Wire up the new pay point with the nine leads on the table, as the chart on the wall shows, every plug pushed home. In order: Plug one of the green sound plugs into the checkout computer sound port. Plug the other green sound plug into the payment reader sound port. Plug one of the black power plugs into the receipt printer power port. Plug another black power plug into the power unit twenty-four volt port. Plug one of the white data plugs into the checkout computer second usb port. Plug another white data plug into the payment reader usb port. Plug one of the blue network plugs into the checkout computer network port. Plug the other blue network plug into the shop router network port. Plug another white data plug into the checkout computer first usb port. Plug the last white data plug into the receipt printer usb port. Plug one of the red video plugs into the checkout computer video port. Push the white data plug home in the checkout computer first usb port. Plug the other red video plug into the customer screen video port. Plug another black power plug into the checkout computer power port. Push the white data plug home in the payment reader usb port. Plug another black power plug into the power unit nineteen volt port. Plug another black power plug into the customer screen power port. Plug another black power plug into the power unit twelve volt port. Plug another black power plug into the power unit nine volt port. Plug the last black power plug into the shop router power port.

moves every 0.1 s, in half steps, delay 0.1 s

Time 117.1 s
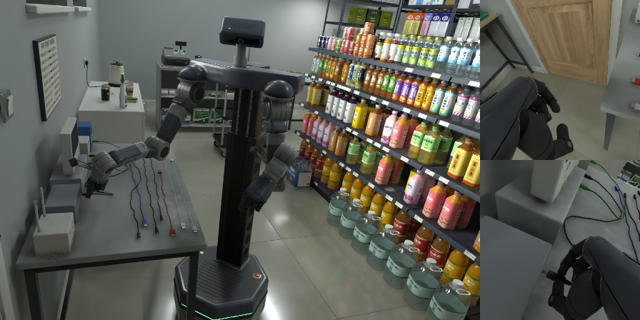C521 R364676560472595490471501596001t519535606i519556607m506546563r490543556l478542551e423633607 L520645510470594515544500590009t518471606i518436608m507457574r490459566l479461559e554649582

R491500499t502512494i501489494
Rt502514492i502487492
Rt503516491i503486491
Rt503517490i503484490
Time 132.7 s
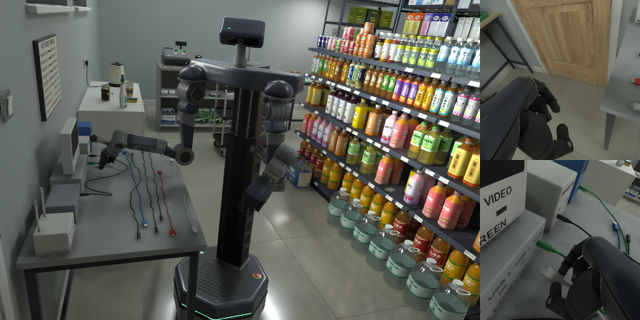C521 R348675628467594490461496592005t521532607i519558609m507546563r490544555l478542551e446650636 L520645510470594515544500590009t518471606i518436608m507457574r490459566l479461559e554649582

R476498492t500516491i503483489
R488498496t500511494i500486492
Rt501509495i501488493
hold
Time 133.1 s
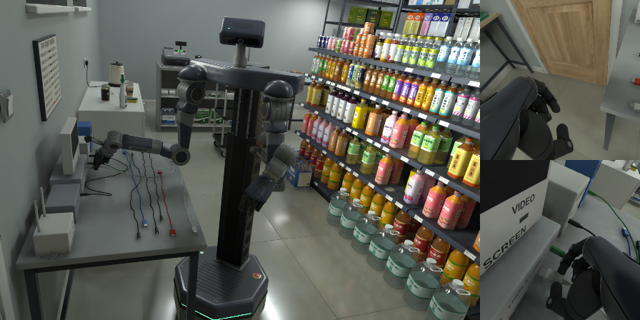C521 R344676627467594490460495592005t520532607i521558609m507546563r490544555l478542551e444649634 L520645510470594515544500590009t518471606i518436608m507457574r490459566l479461559e554649582

hold
R500496500495512494500
R501496498492524487500
R501498498494518491500t501510494i501487492e471492486
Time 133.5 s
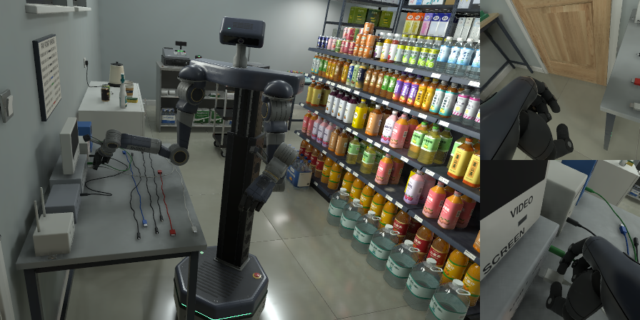C521 R345675627470595490468500595005t520532607i520558609m507546563r490544555l478542551e440648631 L520645510470594515544500590009t518471606i518436608m507457574r490459566l479461559e554649582

Rt500509495i500488493
hold
Rt501509495i498487492
Ri502489494
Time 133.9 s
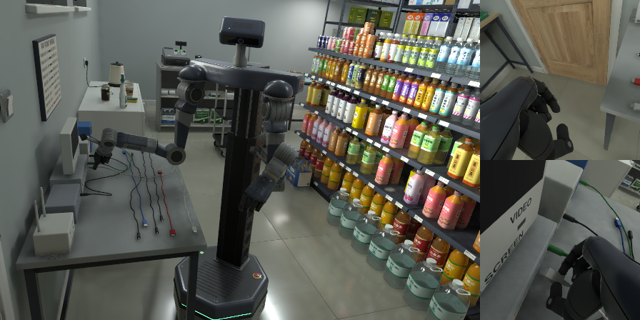C521 R345675627471595490471501596006t520531607i518558609m507546563r490544555l478542551e439648631 L520645510470594515544500590009t518471606i518436608m507457574r490459566l479461559e554649582

hold
R499500502502492501500
R498498503503480502500
R498498503500480503500
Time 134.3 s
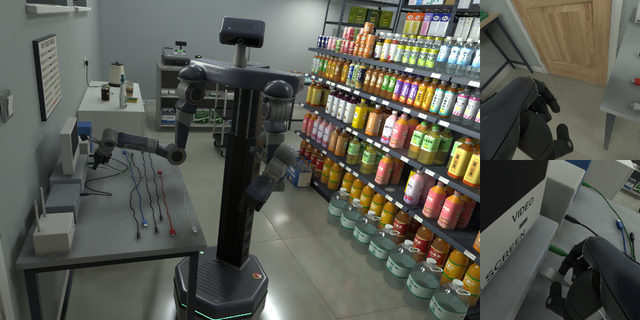C521 R344675627471595489464500593006t521531607i518558609m507546563r490544555l478542551e441649633 L520645510470594515544500590009t518471606i518436608m507457574r490459566l479461559e554649582

R497498500499490502500
R496500499
R494500498
R496500499
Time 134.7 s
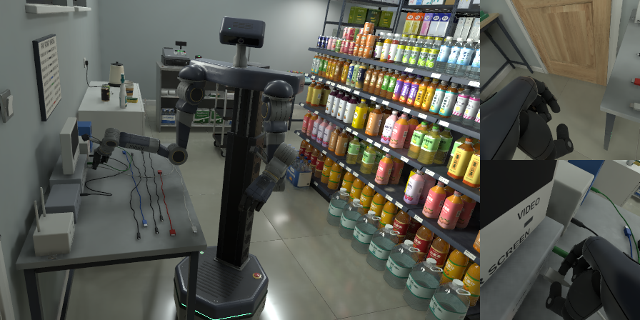C521 R343675626471595488460500592006t521531607i518558609m507546563r490544555l478542551e441649633 L520645510470594515544500590009t518471606i518436608m507457574r490459566l479461559e554649582

R494498501
R493498500t500511493i503487492
R491498499t500513493i503485491
R491498499t501515491i504483489
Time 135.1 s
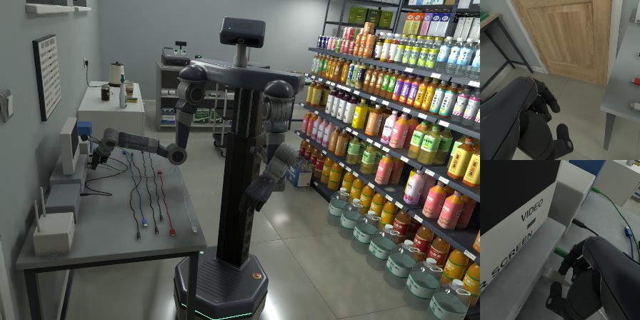C521 R342675627471595488460500592005t520532607i520559610m507546563r490544555l478542551e440649633 L520645510470594515545500590009t518471606i518436608m507457574r490459566l479461559e554649582

R492498494t501517490i502481487
Rt503519489i504479486
Rt503520488i505479485
hold
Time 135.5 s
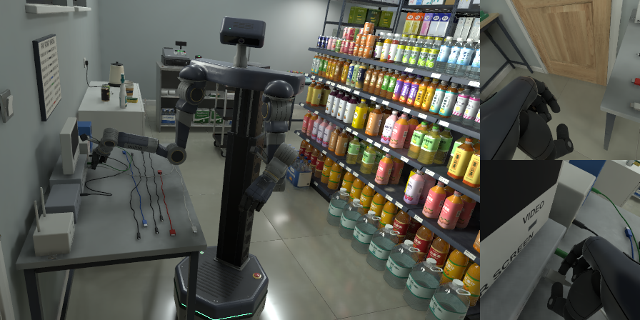C521 R342675626471595488460500592005t519532607i518559610m507546563r490544555l478542551e440648632 L521645510470594515545500590009t518471606i518436608m507457574r490459566l479461559e554649582

R494500495t504524485i506475481
R493500493t504525484i507474480
R490498490
R488498489t503525483
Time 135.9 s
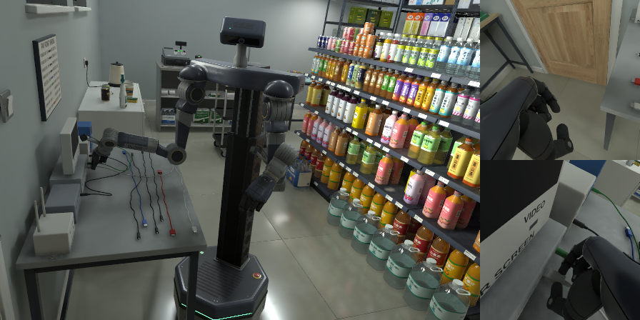C521 R342675626471595488460499592005t519532607i518559609m507546563r490544555l478542551e439648632 L521645510470594515544500590009t518471606i518436608m507457574r490459566l479461559e554649582

R487498488
R485496487
R484496488
R482498487
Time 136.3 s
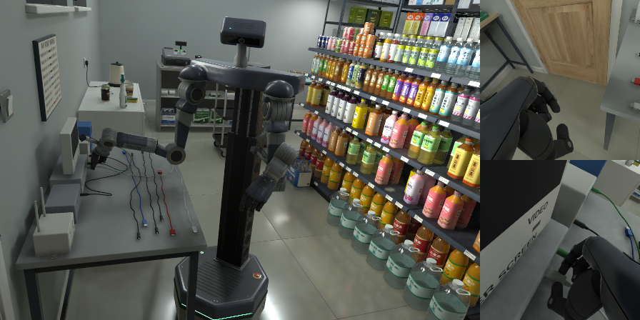C521 R341675626471595488461499592005t519532607i518559610m507546563r490544555l478542551e438648631 L521645510470594515545500590009t518471606i518436608m507457574r490459566l479461559e554649582

R484498488
R484498488
R484496488
Rt502524483
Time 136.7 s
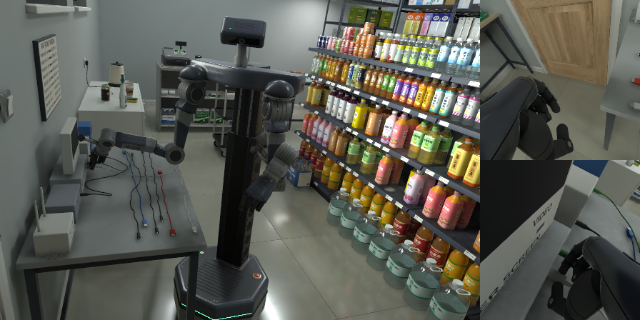C521 R340675625471595488461499592005t518532607i518559610m507546563r490544555l478542551e437648631 L521645510470594515545500590009t518471606i518436608m507457574r490459566l479461559e554649582

hold
hold
hold
hold
R495498494
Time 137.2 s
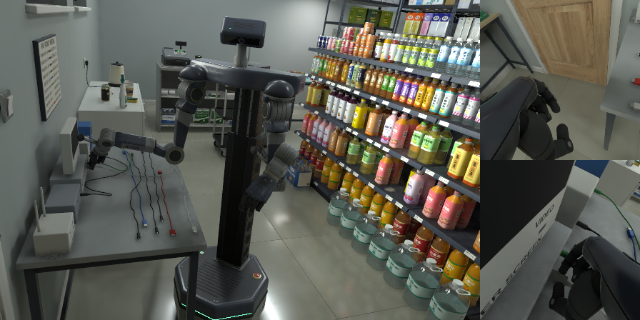C521 R340675625471595488461500592005t517533607i518560610m507546563r490544555l478542551e437648631 L521645510470594515544500590009t518471606i518436608m507457574r490459566l479461559e554649582

R504498498
R506500499
R507500500
hold
